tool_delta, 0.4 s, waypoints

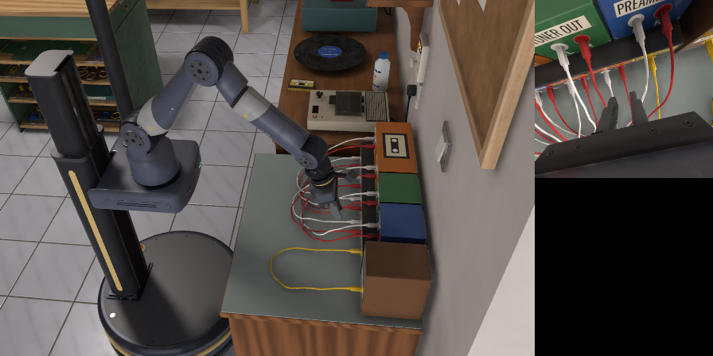R 148 1039 979, 33 94 -4, -12 0 -99, 23. Base. Camera 1154, -3 68 73, 100 5 0

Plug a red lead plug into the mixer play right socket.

R415483413501512501528 B500500500
